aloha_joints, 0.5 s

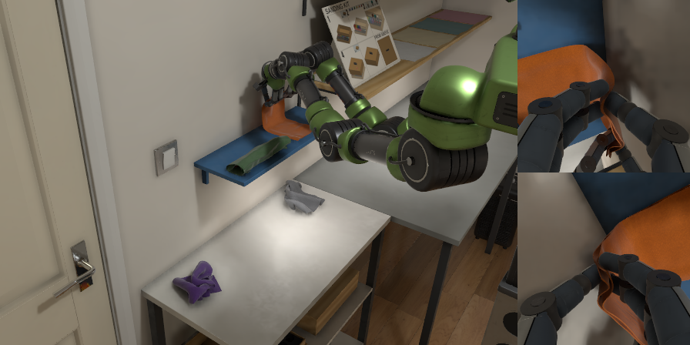R joints 3 48 81 -13 -65 -160, 834 -288 441, 42 -3 -91, -84 36 -40, 0, tips 0 -7 146, 12 4 148, -12 5 148. L joints -30 64 49 -14 -49 -152, 822 -193 445, 36 -28 -89, 91 -11 40, 0, tips 0 8 146, 12 -4 148, -12 -4 148. Torso joints 715. Camera -189 1071 1093, 55 -67 -50, -76 -64 1
[-0.524, 1.111, 0.849, -0.250, -0.850, -2.648, 0.00, 0.000, 0.008, 0.146, 0.012, -0.004, 0.148, -0.012, -0.004, 0.148, 0.055, 0.837, 1.406, -0.231, -1.138, -2.800, 0.00, 0.000, -0.007, 0.146, 0.012, 0.004, 0.148, -0.012, 0.005, 0.148, 0.715]

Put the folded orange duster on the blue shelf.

[-0.552, 1.013, 0.990, -0.308, -0.884, -2.603, 0.00, 0.000, 0.000, 0.143, 0.012, 0.004, 0.144, -0.012, 0.003, 0.144, 0.064, 0.756, 1.500, -0.210, -1.130, -2.827, 0.00, 0.000, 0.007, 0.139, 0.012, -0.007, 0.142, -0.012, -0.009, 0.142, 0.715]
